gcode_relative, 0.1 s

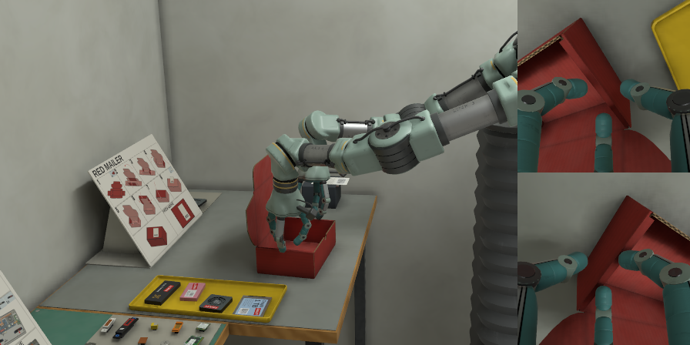R 622 -156 869, 5 18 -98, 10 98 18, 37, tips 0 -27 146, 23 12 148, -24 13 147. L 649 89 881, 7 -18 -98, 12 98 -17, 37, tips 0 27 147, 23 -13 147, -23 -13 147. Base. Camera 334 1650 1520, 22 -93 -28, -97 -22 -5

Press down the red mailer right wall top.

T1 G91 G1 X-0.4 Y-0.1 Z-3.1 A0.0 B0.0 C0.0 S39.0
T2 G91 G1 X-0.4 Y0.2 Z0.2 A0.0 B0.0 C0.0 S37.2
